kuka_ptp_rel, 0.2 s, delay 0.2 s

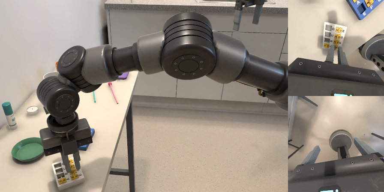R joints 152 -7 -125 85 -49 65 -173, 456 16 258, 0 0 -100, 0 -100 0, 110. L joints -39 128 -16 59 -46 55 77, 407 769 50, 0 -1 -100, -24 -97 1, 13. Torso joints 528. Camera -106 934 572, 67 -52 -53, -62 -79 -1

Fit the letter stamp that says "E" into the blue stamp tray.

R: PTP_REL {A1 -0.03, A2 -0.07, A3 -0.05, A4 -0.10, A5 0.01, A6 0.04, A7 -0.04}
L: PTP_REL {A1 -0.15, A2 0.00, A3 0.03, A4 -0.12, A5 0.05, A6 0.08, A7 0.01}
